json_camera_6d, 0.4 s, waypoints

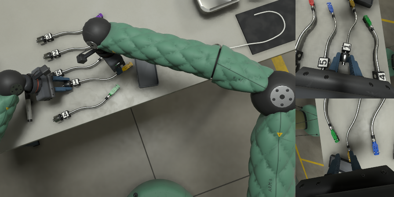R -113 -112 907, 14 36 92, -59 -72 37, 28. L -310 -54 958, 59 -3 81, 26 96 -15, 27. Camera 1783, 0 -15 -99
{"right": {"position": [-0.113, -0.112, 0.907], "rotation": [-0.797, 0.594, -0.110, -0.588, -0.722, 0.365], "gripper": 0.028}, "left": {"position": [-0.310, -0.054, 0.958], "rotation": [0.764, -0.293, -0.574, 0.256, 0.955, -0.148], "gripper": 0.027}}

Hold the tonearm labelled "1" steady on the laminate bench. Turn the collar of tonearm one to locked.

{"right": {"position": [-0.113, -0.109, 0.922], "rotation": [-0.797, 0.594, -0.109, -0.588, -0.722, 0.363], "gripper": 0.028}, "left": {"position": [-0.310, -0.054, 0.958], "rotation": [0.764, -0.294, -0.574, 0.256, 0.955, -0.148], "gripper": 0.038}}
